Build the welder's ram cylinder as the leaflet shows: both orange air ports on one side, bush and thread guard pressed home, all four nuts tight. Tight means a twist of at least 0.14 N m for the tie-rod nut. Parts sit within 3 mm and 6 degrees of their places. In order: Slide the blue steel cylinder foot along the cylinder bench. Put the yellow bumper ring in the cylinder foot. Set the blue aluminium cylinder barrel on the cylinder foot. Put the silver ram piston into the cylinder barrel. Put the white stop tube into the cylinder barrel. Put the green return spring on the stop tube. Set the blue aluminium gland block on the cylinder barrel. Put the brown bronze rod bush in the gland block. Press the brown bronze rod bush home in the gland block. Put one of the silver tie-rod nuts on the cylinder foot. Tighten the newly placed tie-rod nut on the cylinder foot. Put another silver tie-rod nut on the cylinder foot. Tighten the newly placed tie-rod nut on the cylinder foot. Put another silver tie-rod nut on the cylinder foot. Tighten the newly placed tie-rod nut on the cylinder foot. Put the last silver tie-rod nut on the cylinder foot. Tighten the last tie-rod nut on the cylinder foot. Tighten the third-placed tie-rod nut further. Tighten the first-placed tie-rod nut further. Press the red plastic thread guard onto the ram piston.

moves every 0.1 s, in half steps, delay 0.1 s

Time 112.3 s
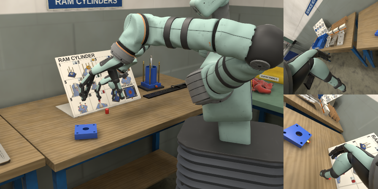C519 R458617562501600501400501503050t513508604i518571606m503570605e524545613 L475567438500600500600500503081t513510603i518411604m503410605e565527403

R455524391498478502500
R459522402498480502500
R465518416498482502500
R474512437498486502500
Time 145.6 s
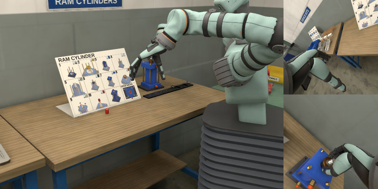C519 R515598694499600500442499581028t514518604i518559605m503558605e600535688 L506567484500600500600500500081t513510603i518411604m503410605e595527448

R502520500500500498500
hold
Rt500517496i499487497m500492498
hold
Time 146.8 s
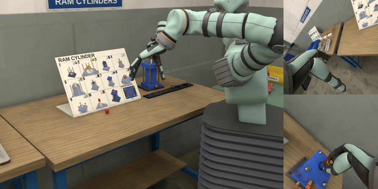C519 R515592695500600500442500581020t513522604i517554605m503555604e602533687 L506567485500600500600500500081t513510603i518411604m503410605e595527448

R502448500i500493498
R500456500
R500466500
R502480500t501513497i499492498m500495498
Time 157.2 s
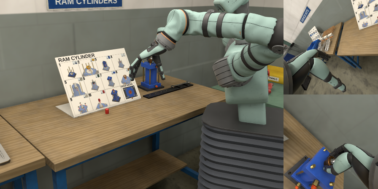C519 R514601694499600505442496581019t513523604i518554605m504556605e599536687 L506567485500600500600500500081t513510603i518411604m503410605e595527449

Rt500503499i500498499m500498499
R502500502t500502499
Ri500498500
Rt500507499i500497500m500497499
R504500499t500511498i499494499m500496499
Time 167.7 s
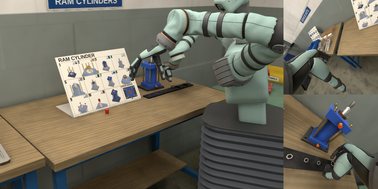C519 R539630675501600500479500598011t514522590i515555591m506536562e592543688 L506567485500600500600500500081t513510603i518411604m503410605e595527448

R501508504
Ri500501500
hold
hold
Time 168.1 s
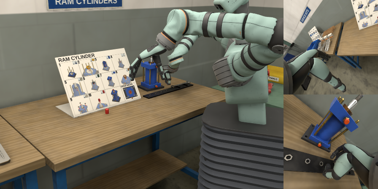C519 R539632675500600500480500598011t514522591i514557592m505536563e592543687 L506567485500600500600500500081t513510603i518411604m503410605e595527448

hold
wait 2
R500518500500494500500
R498538500500488500500
R498542500
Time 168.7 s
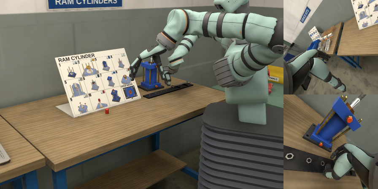C519 R538636675500600500476500597011t514522591i514557592m505536563e590546688 L506567484500600500600500500081t513510603i518411604m503410605e595527448

R500536500500496500500
R502524500
R502514500
R504506499
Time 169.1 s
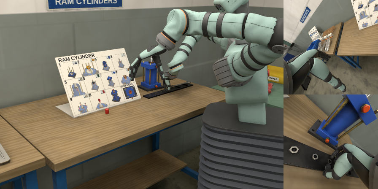C519 R538643675500600500474500597011t514523591i514557591m505536563e588550687 L506567485500600500600500500081t513510603i518411604m503410605e595527448

hold
R502502500t500499500
hold
Rt500502500i500498501
Rt500504500i500496501
hold
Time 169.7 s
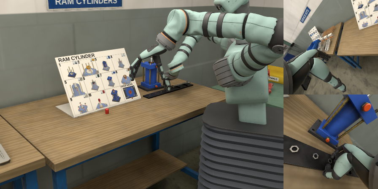C519 R538643675500600500474500597010t514523590i515556591m505536563e588550687 L506567484500600500600500500081t513510603i518411604m503410605e594527448

Ri500496501
Rt500502501i500496501
Ri500496501
Rt500502500i500496501
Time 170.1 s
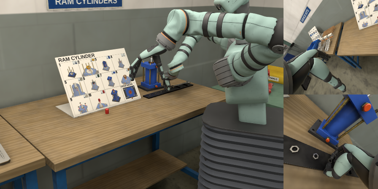C519 R538643675500600500474500597004t514527590i515551591m505536563e588550687 L506567484500600500600500500081t513510603i518411604m503410605e594527448

Rt500499500i500499500
Rt501502498i501497498m500500498
R502498500t501505497i501495497m500500497
R502492500t501507497i501494497
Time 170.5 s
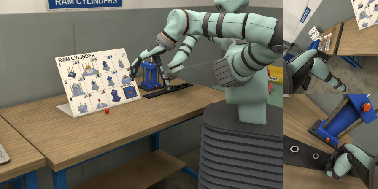C519 R538643675500600500474500597003t514527590i515550590m505536562e588550687 L506567484500600500600500500081t513510603i518411604m503410605e594527448

R502484500t501508497i501493497m500500497
R504476499m500500497
R504468499
R502462500m500500497
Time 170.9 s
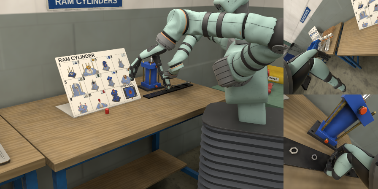C519 R538639675500600500474500597003t515528590i515549591m505537558e590547688 L506567485500600500600500500081t513510603i518411604m503410605e595527448

R500460500i502492497
R500462500
R502476500m500500498
R502490500
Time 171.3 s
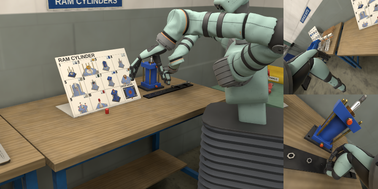C519 R538632675500600500474500597002t515528590i517549591m505537556e593543688 L506567485500600500600500500081t513510603i518411604m503410605e595527448

hold
Rm500501498
R502494500
R502476500500494500500
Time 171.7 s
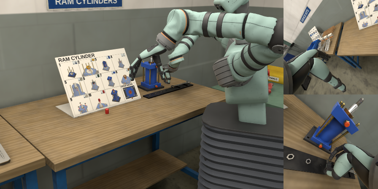C519 R538631675500600500474500597003t515528590i517549592m505537553e593543688 L506567485500600500600500500081t513510603i518411604m503410605e595527448

R502452500500486500500
R504426499500480500500
R502406502500474500500
R502390500498470500500
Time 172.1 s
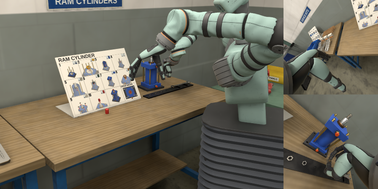C519 R538616675500600500460500592003t514528590i517549592m505538553e603536689 L506567485500600500600500500081t513510603i518411604m503410605e595527448

R501386504500466500500
R486400528500462500500
R469426555500460500500
R461470570500464500500
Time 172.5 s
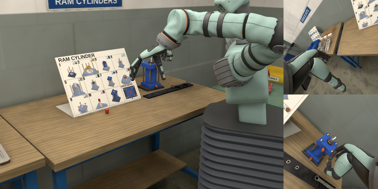C519 R535595681500600500436500577003t514528590i517549592m505538553e618534690 L506567484500600500600500500081t513510603i518411604m503410605e594527448

R459508570500470500500
R471524554500478500500
R484526532502486502500
R494514513
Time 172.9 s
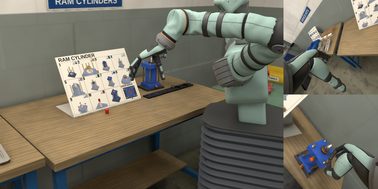C519 R527599693501600500423501564003t514528590i517549592m505538553e617537691 L506567485500600500600500500081t513510603i518411604m503410605e594527448

R500502502500498502500
R502498500
hold
hold
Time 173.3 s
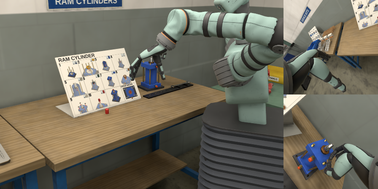C519 R527599694500600500423500563003t514528590i517548592m505538553e617537691 L506567485500600500600500500081t513510603i518411604m503410605e594527448

Rt502508497i500493495
hold
hold
hold
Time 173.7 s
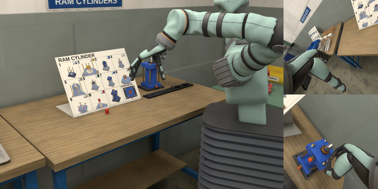C519 R527599694500600500423500563003t515527590i516548591m505538553e617537691 L506567485500600500600500500081t513510603i518411604m503410605e594527448

hold
R502496498
hold
hold
hold
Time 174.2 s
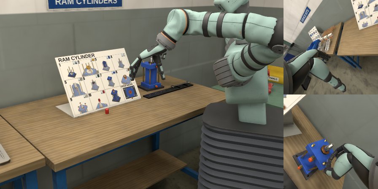C519 R527599694500600500423500563003t515527590i516549591m505538553e617537691 L506567485500600500600500500081t513510603i518411604m503410605e594527448

hold
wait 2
R504502499
R504508499
R504510499
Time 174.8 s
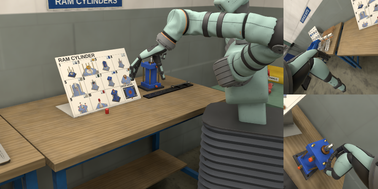C519 R527600694500600500423500563003t516527590i516549591m505538553e617537691 L506567485500600500600500500081t513510603i518411604m503410605e594527448

R502508500
R502506500
R502504500
R502502500
